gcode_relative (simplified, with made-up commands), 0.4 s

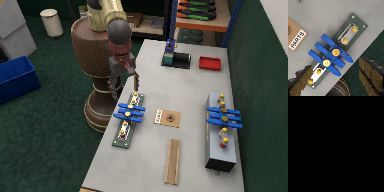R 363 -670 1019, 1 -1 -100, -79 -62 0, 90. Base. Camera 544 -1264 1623, -11 69 -72, 99 16 0

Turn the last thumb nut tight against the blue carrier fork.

M2
